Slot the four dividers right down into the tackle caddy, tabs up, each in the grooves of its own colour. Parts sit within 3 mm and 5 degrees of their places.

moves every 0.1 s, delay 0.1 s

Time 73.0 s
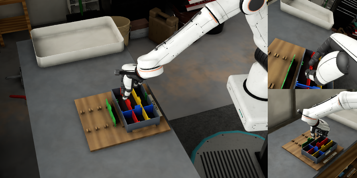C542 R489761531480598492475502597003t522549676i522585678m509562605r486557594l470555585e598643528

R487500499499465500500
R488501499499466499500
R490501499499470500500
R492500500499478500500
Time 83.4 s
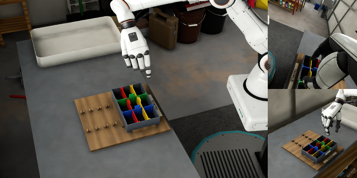C542 R512742549523597493516489402036t521526676i522606678m508562605r486557594l470555585e583655558

hold
R501500500
hold
hold
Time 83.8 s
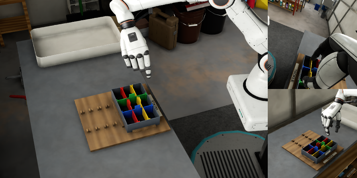C542 R512742549523597493516489402036t521526676i522606678m508562605r486557594l470555585e583656558

hold
R501501500
hold
hold
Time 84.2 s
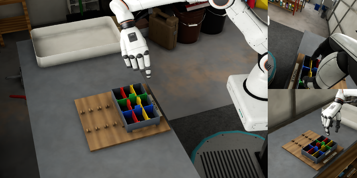C542 R512742549523597493516489402036t521526676i522606678m508562605r486557594l470555585e583656558

hold
hold
hold
hold
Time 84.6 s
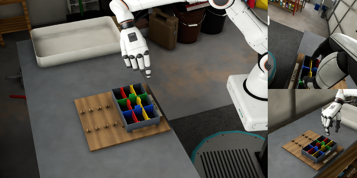C542 R512742549523597493516489402036t521526676i522606678m508562605r486557594l470555585e583656558

done
